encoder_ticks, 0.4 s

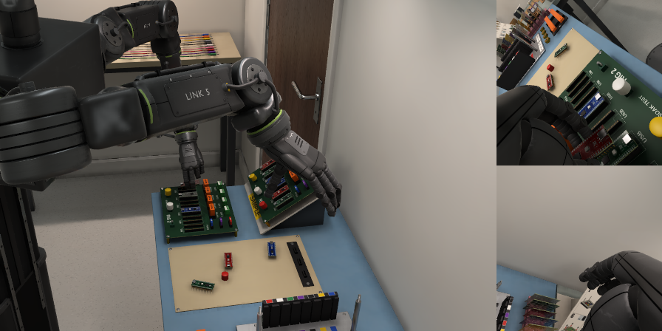R joints 122 34 -112 104 79 -67 73, 560 -100 502, 0 0 -100, 100 0 0, 81, tips 13 -10 103, 18 89 104, 3 90 105, -11 90 102, -24 88 86. L joints 33 87 -115 82 23 38 4, 174 486 73, 10 5 -99, -43 90 0, 17, tips 12 -23 105, 20 -53 105, 6 -53 105, -8 -34 50, -17 -33 45. Torso joints 921. Base. Camera 640 -829 1020, -19 82 -54, 97 24 3
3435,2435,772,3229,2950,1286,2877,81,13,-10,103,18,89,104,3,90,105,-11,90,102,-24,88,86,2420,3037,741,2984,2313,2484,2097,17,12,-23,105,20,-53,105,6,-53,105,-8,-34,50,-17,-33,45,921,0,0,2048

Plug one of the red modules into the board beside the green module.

3435,2435,771,3229,2950,1286,2877,81,13,-10,103,18,89,104,3,90,105,-11,90,102,-24,88,86,2349,2965,723,2839,2399,2586,2033,2,14,-30,103,20,-50,105,5,-49,104,-8,-34,50,-17,-34,45,921,0,0,2048
